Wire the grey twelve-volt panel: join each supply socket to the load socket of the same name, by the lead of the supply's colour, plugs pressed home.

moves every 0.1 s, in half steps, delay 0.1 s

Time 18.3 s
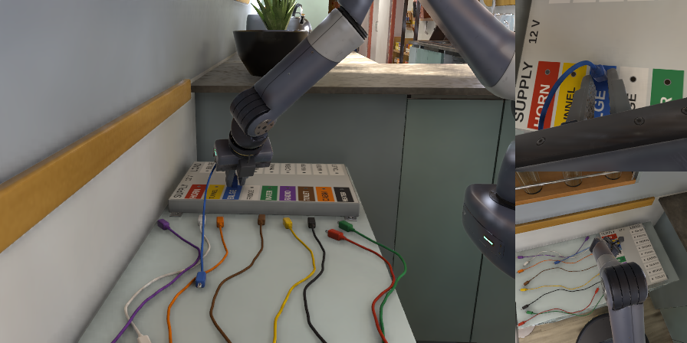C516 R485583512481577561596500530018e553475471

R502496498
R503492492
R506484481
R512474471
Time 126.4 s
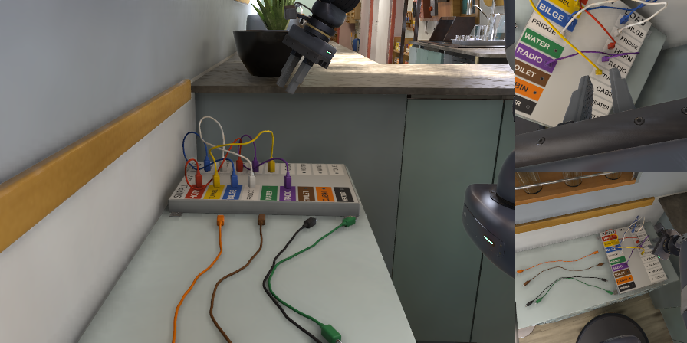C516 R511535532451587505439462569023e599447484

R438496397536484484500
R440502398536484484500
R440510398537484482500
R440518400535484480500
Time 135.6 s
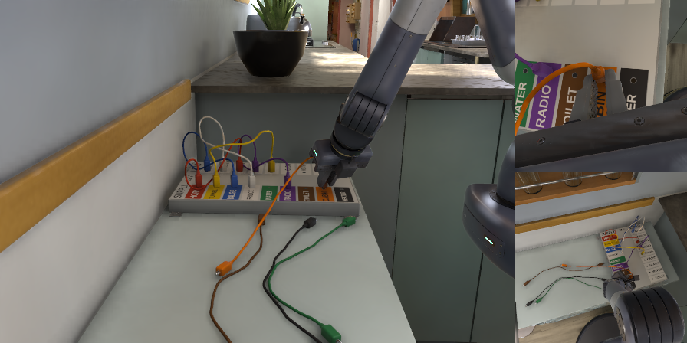C516 R534583510481576562595500530013e572458471

hold
hold
R502512498
R500516498
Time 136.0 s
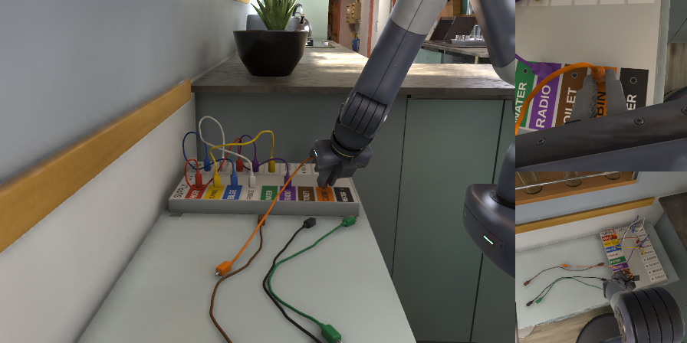C516 R534583510481576562596500530013e572458471

R500514498
R502512498
hold
hold
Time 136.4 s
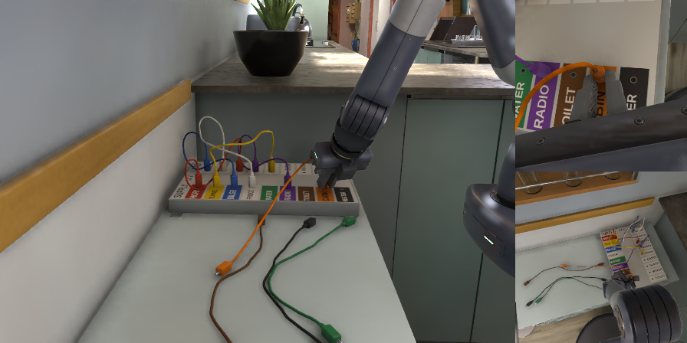C516 R534584510481576562596500530013e571458471

R500508498
R500504498
R500500500
R500498500
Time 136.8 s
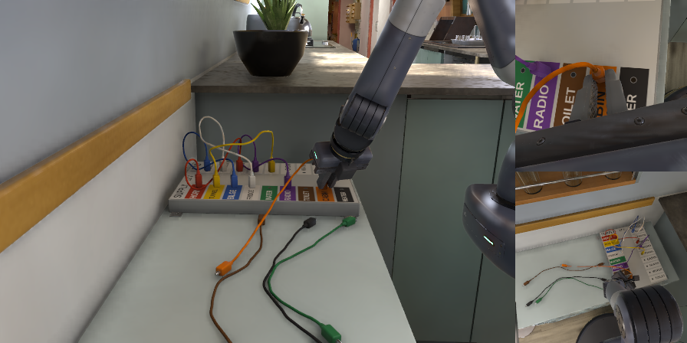C516 R534584510481577561596500530013e571458471

hold
hold
R500498498500500500510
R500498498500500500505
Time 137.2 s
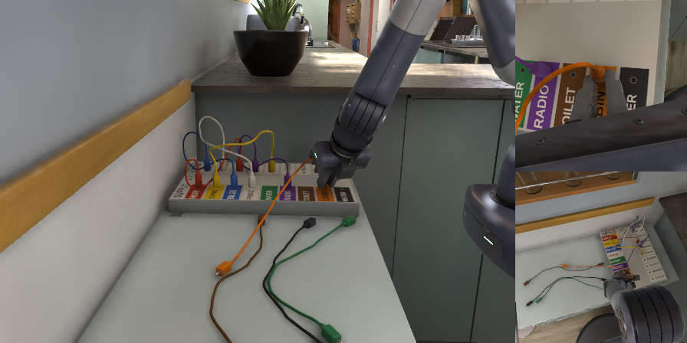C516 R534584510481577561595500530013e571458472

hold
hold
R502498498
R503494492
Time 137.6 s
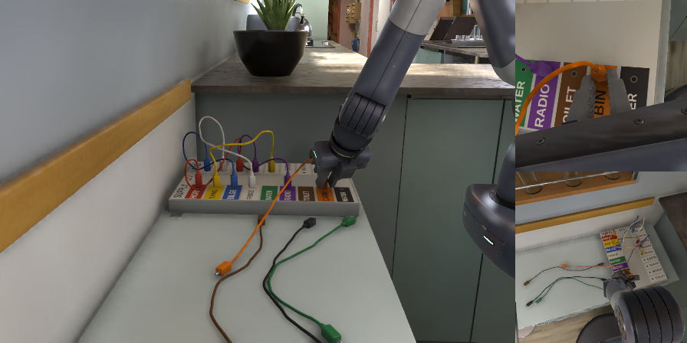C516 R534583510481577561595500530018e571458471

R506484481
R510474467
R510468453496502503500
R504466440487504508500
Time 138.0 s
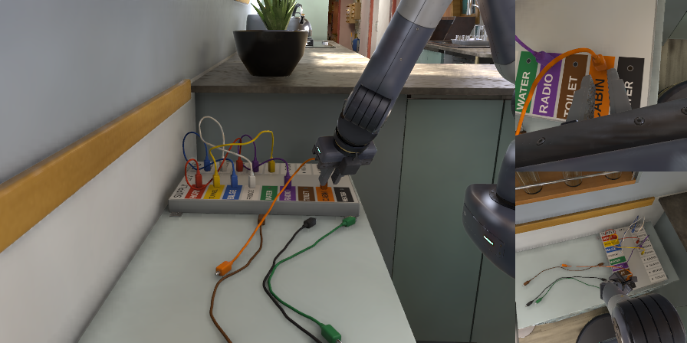C516 R536579505481578560596500530018e575455468

R490472432474506513505
R475484428462508517500
R461496428455512520500
R452504431451514520500
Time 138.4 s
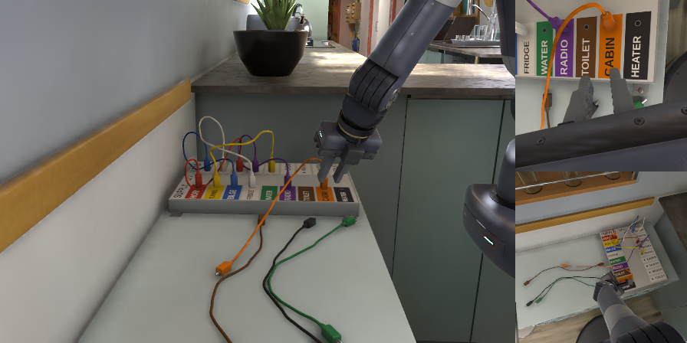C516 R532574489475587543596517522023e586449464

R448508437452514516500
R447510439452514514500
R451510443454512512500
R454510450458512511500
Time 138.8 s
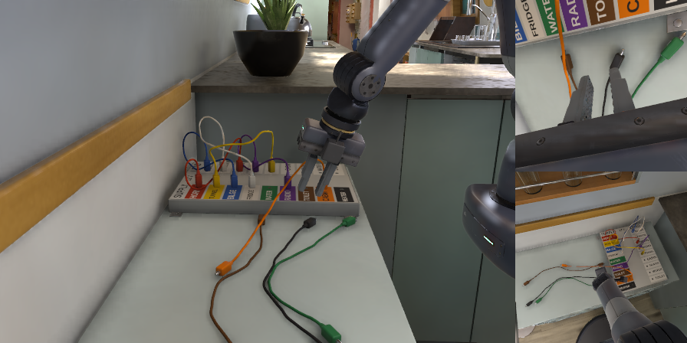C516 R521576475468593514595532503023e586449465

R456510452459512509500
R456512452459512505500
R454510450457512503500
R451512445453512502500
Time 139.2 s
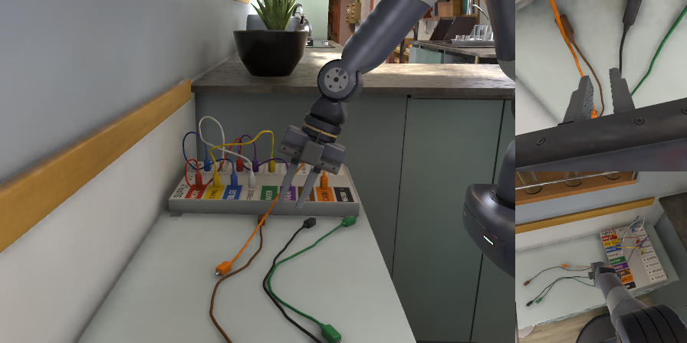C516 R511578465463592489592535484023e580453467

R447512441449514502500
R445512441448514499500
R449510443448512495500
R456508450448510493500
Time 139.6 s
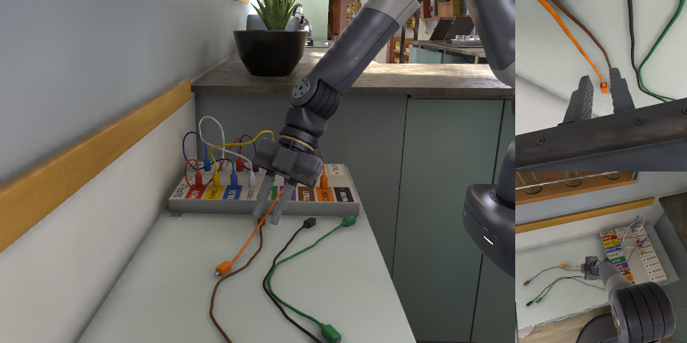C516 R500581452461583461590525464023e569460470

R465506459447510491500
R475504473453508492500
R484502482467504494500
R493500491480502495500
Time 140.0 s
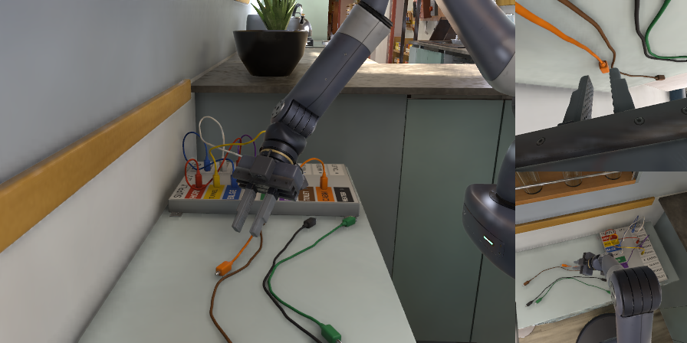C516 R492583444462567436588504453023e558470474

R499500496
hold
hold
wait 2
R499498494
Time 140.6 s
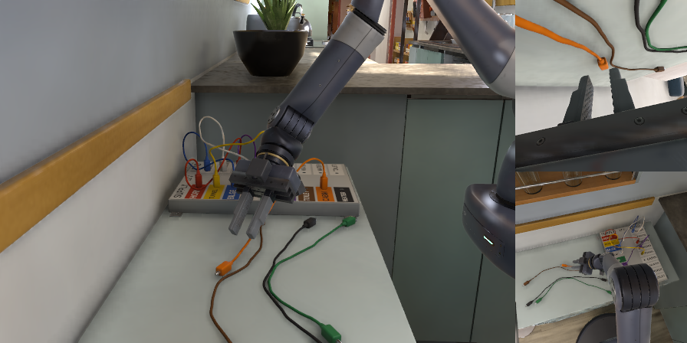C516 R492583443463564433588500452023e556472476

R494500485
R488502470
R481506459
R477510457
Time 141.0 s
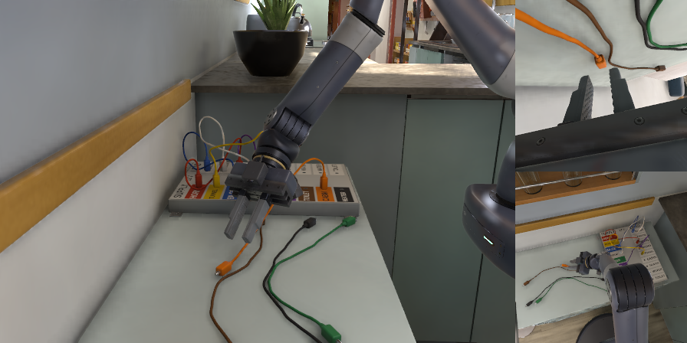C516 R490583438463564433588500452023e555473474

R479516459500502500500
R486522470
R492526483
R497520496
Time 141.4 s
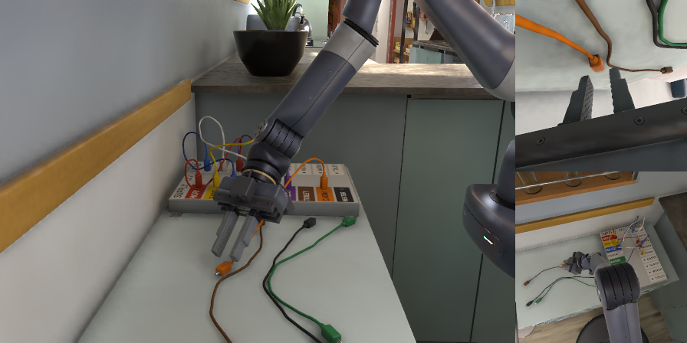C516 R485588430463565433588500452023e551477468

R500512500
hold
R502500500
hold
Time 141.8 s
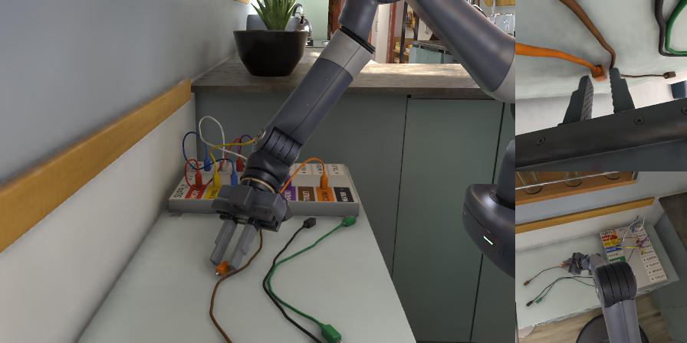C516 R485590430463564433588500452023e549480468

R502500500500500500477
hold
hold
hold
hold
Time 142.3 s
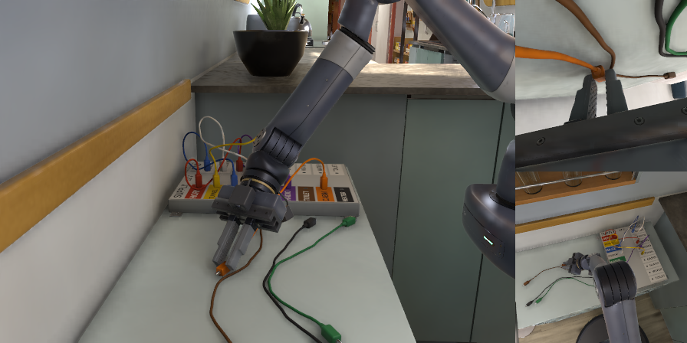C516 R485591430463564433588500452013e549480468

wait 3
R502486500
R502470502
R503444506501496504500
R506424515507492511500
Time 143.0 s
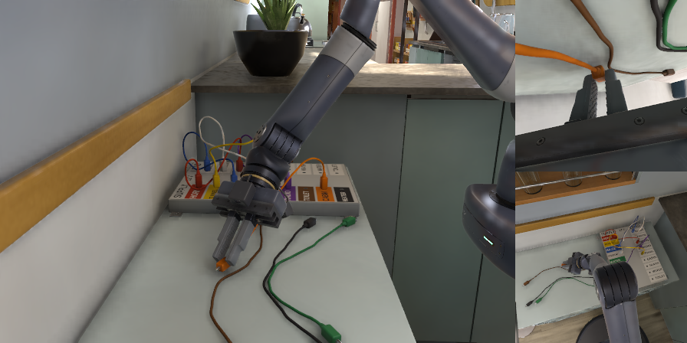C516 R485588430463564433588500452013e551478468

R512408536515482522500
R518402561524474531500
R524406580530468536500
R527412588531466538500
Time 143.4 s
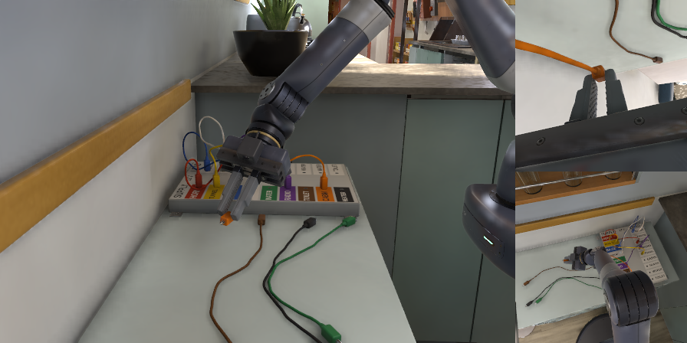C516 R487569438461566436591519464013e563465470

R527418592531466538500
R528422594533464539500
R530426599536464537500
R532432601536464537500
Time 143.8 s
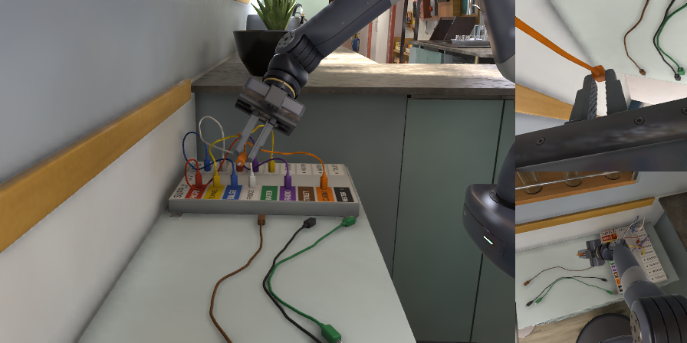C516 R493551457457569441586551496013e579454476

R533440603534464535500
R537446607536462533500
R540454610536462533500
R542462614536462533500
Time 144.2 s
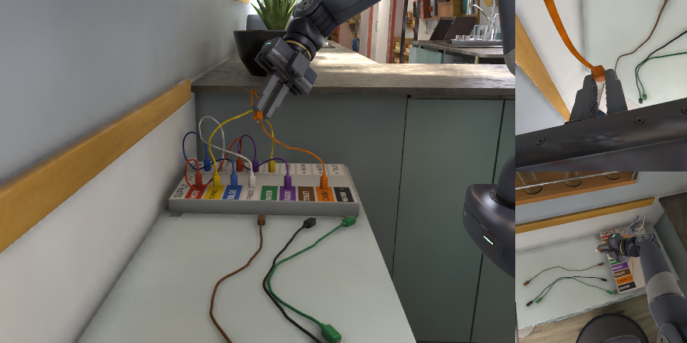C516 R500537480453571448566567534013e591449480

R544472614538462531500
R546478615539462529500
R548486615539462529500
R548496615539462527500
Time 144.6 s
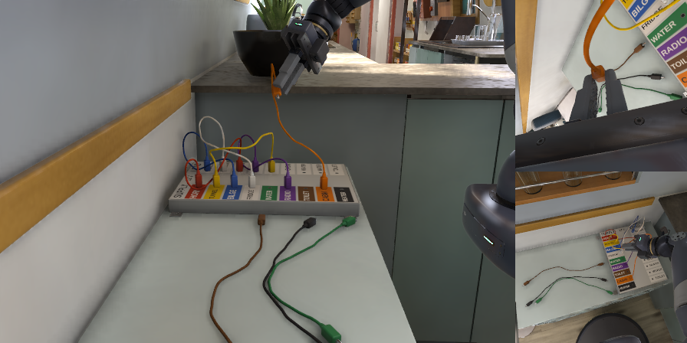C516 R510530505450574455534565568013e597448485

R548504615539462525500
R548512615539462525500
R546526611541460525500
R543544604541460523500
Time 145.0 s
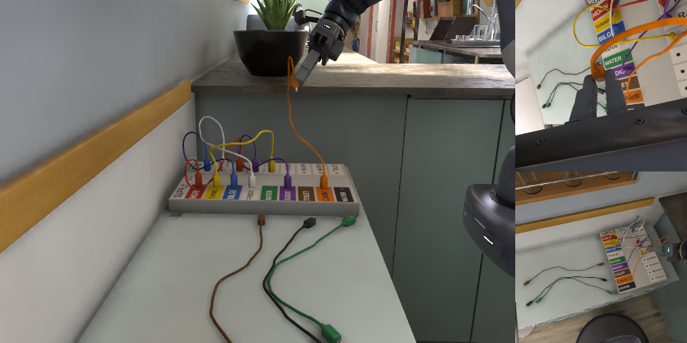C516 R520531531447575462499545589013e600450494

R534572583542462521500
R523598557540462521500
R507614523534468516500
R494620499527476511500
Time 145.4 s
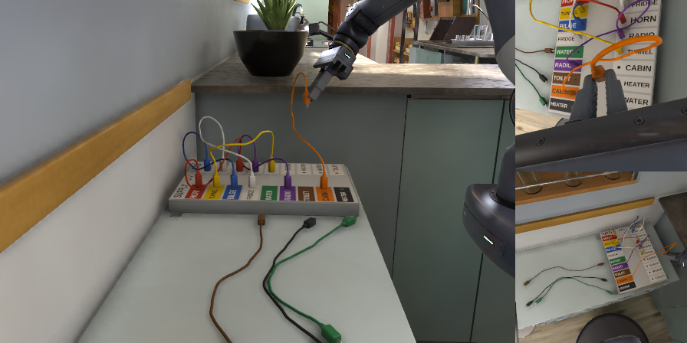C516 R528546549444576469467514593013e598456507

R482614484515488506500
R472604480506496503500
R463578477
R459550477
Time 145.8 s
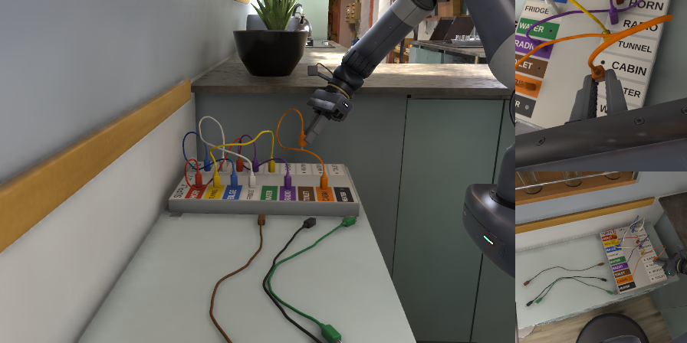C516 R524571547443577472456500590013e591465515

R468528482
R481516490
R491504495
hold
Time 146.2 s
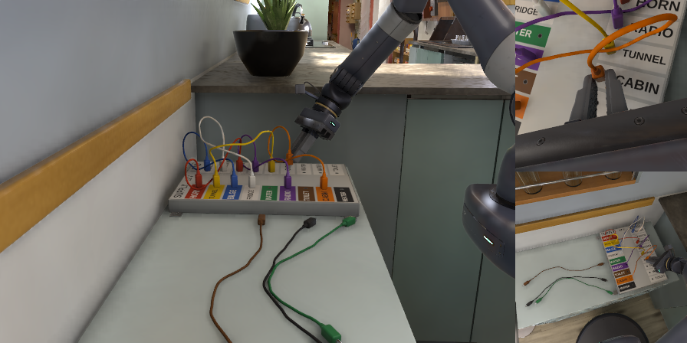C516 R517579544443577472456500590013e585469517

hold
hold
hold
R502506498
R500512498
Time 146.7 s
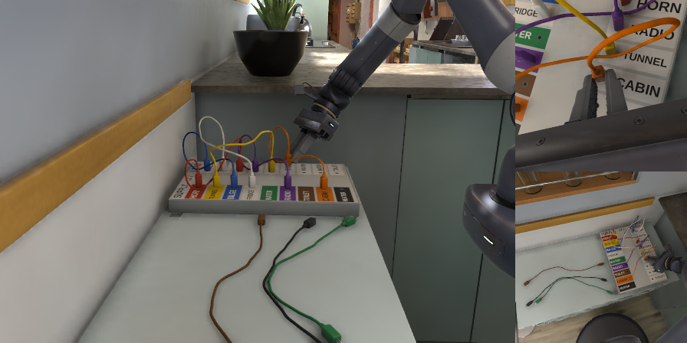C516 R517579544443577472456500590013e584469517

R500514500
R500512500
R502514498
R502516498
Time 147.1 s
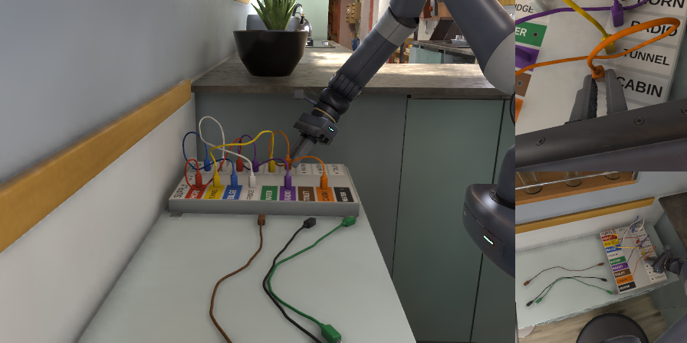C516 R517582544442577472456500590013e583471518

hold
R502508498
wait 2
R502506498
hold
R502510498
R502512498
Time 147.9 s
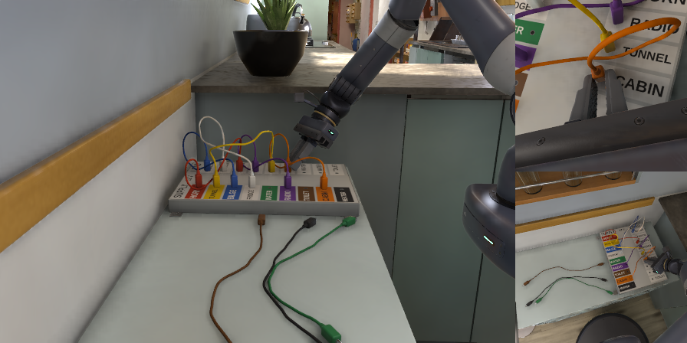C516 R517583544442576472456499590013e583472519

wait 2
R502508498
R500504498
R500502498
R500500498
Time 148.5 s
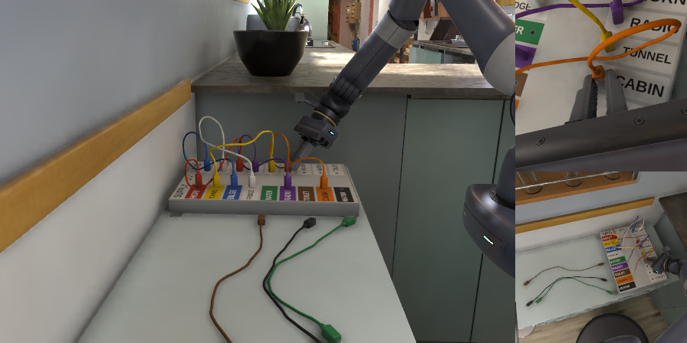C516 R517583544442576472456500590013e583472519

hold
hold
R502500500500500498510
R502500500500500498505
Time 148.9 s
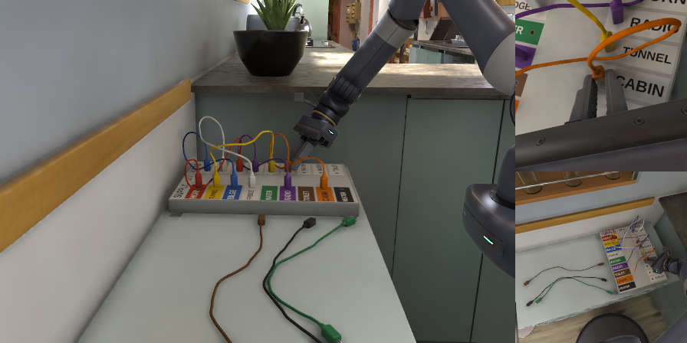C516 R517583544442577472456500590013e583472518

R500500500500500500500
R500498498
R504494501502500498500
R511486505503500494500
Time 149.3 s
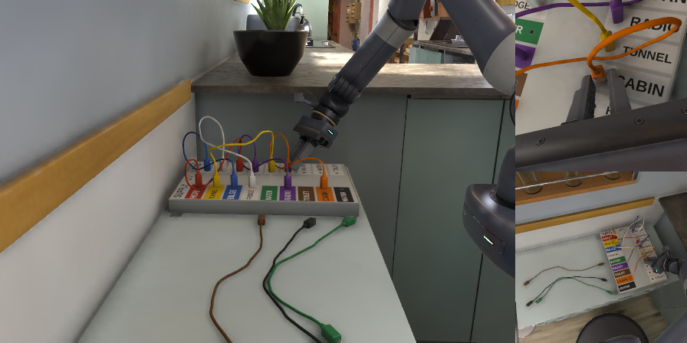C516 R517583544443577472456500590018e583472518

R525474511503500494500
R540458517
R548434520
R548412522502500502500
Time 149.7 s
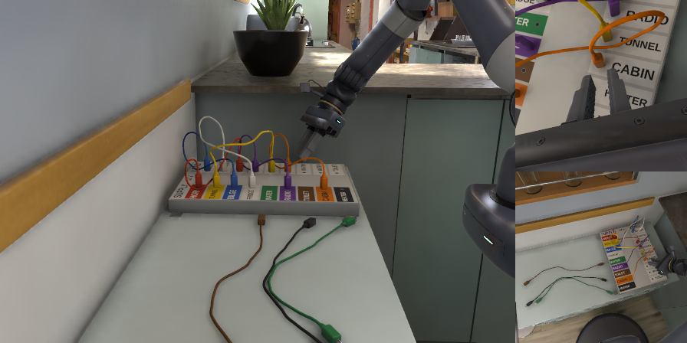C516 R523576547445579474456500590018e587468516

R538396519508498499505
R527390511517496490500
R516390498525496481500
R505394476529494477500
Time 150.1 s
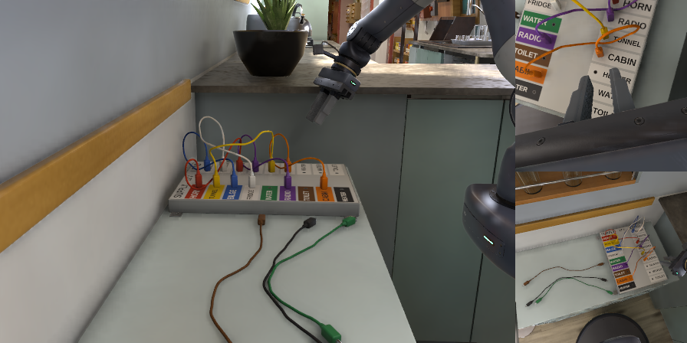C516 R531554550449584480454493589023e597456507

R495408447529494477500
R486432418529494477500
R481458399527492475500
R478478390527492475500
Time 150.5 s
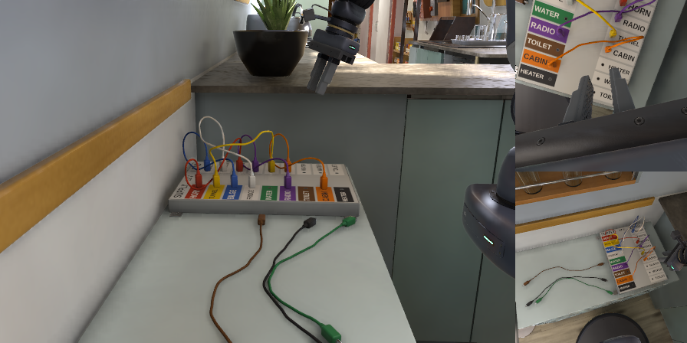C516 R529536536465594498448482584023e603446486

R478492390525494475500
R476498390526494473500
R476508388526494473500
R476516388524492473500
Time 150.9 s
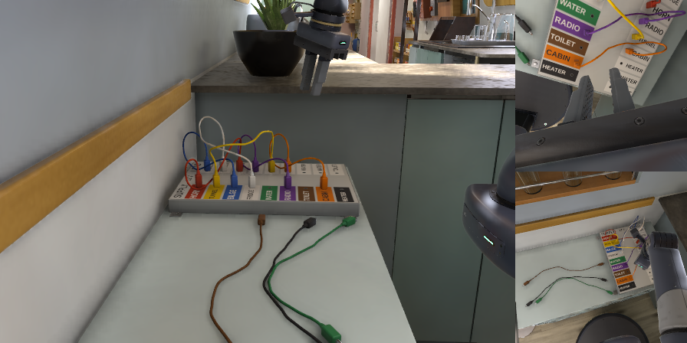C516 R524534512484597516440477577023e605443473

R477526394522492473500
R477538396522494471500
R480554405522494471500
R486572418520494470500
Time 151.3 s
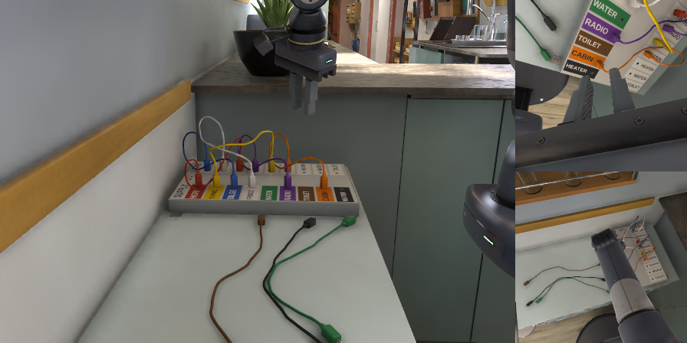C516 R519541488504594533431478569023e594446466

R490590432518494470500
R494600449518494470500
R497602461518494470500
R500600470518496468500
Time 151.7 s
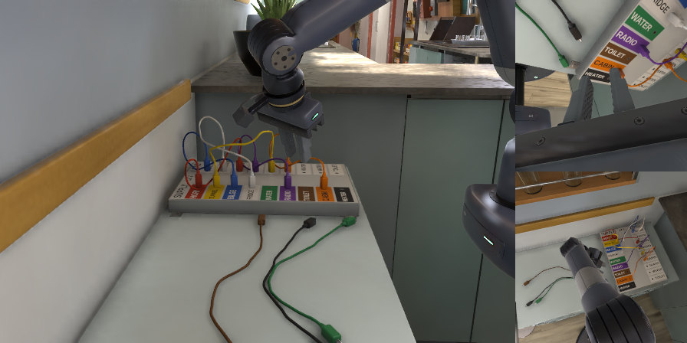C516 R517562475523585548424485563023e572457457

R501588476516496468500
R502574482516496468500
R503552488513498473500
R503534492508498481500
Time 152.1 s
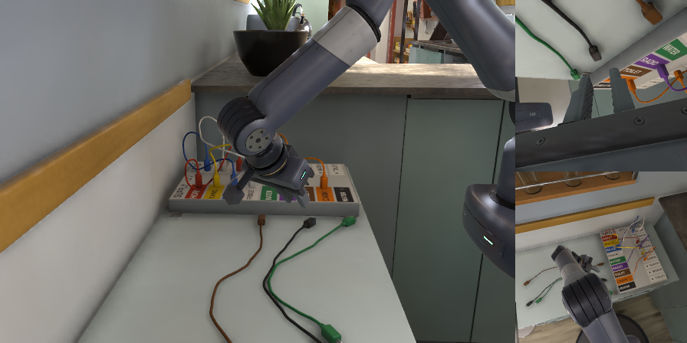C516 R517580469540570559420496559023e553476449

R502514496503498488500
R502504500
hold
R500498502500500500500
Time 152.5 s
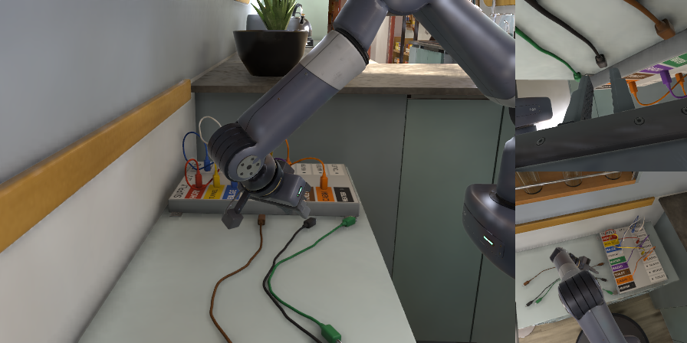C516 R517583469545565562419501559023e548484446

hold
R502498500
R505500505
R510502513
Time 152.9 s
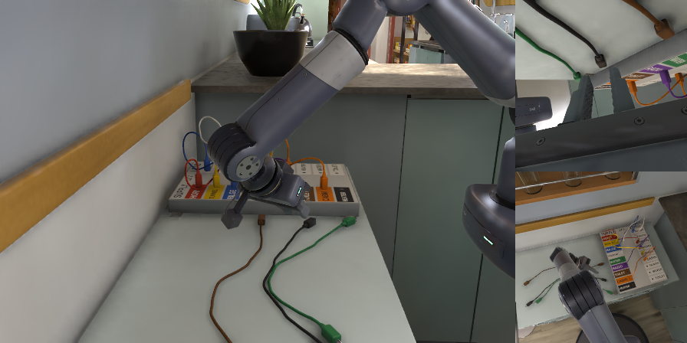C516 R517583469545565562419501559023e548484446

R519506525
R529510538
R529518540
R523528529
